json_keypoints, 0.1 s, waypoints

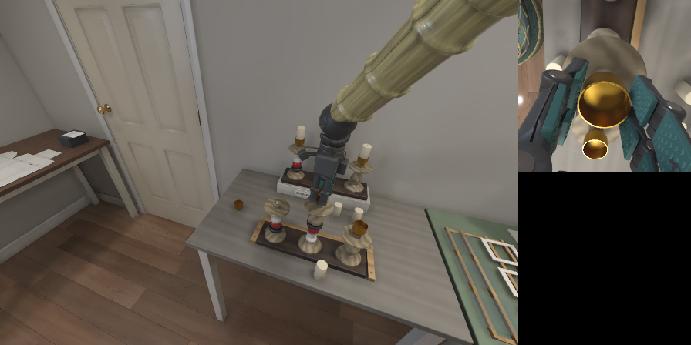R 651 -52 276, 1 0 -100, 95 -31 0, 40. Base. Camera 136 20 695, 79 19 -58, 23 -97 0
{"arm": {"points": [650.2, -52.3, 396.4, 622.3, -42.7, 276.2, 679.5, -61.1, 276.5]}, "base": [0.0, 0.0, 0.000]}

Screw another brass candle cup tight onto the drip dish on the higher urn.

{"arm": {"points": [649.1, -51.1, 395.7, 632.9, -33.4, 275.4, 666.8, -70.7, 275.9]}, "base": [0.1, 0.0, 0.001]}
